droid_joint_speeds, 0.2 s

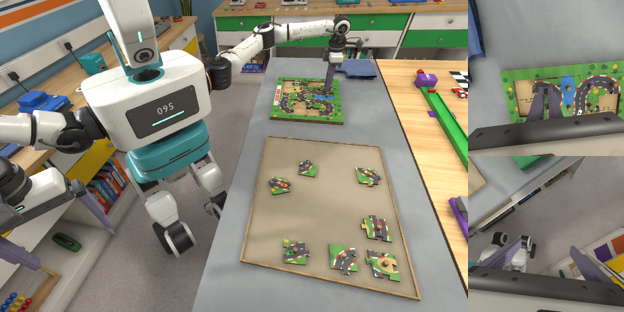R joints -7 127 28 115 130 -89 36, 341 -319 195, 0 0 -100, 0 -100 0, 128. L joints 81 112 -78 66 -89 95 -2, 144 766 42, 0 0 -100, 69 -72 0, 10. Torso joints 191. Base. Camera 726 -144 628, -60 36 -71, 58 81 -8

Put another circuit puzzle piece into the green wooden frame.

[0.00, 0.00, 0.00, 0.00, 0.00, 0.00, 0.00, 0.00, 0.01, 0.01, -0.10, 0.01, 0.04, -0.08, 0.00, 1.00, 0.000, 0.000, 0.000, 0.00]
